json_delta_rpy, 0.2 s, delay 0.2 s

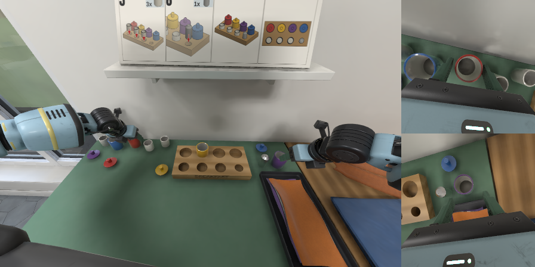R 550 -290 100, 46 5 -89, 11 -99 0, 66. L 618 410 44, 46 5 -88, 11 -99 0, 67. Base. Head 8 42. Camera 192 12 510, 74 10 -67, 14 -99 0

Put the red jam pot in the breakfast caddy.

{"left": {"grip": 0.54}}
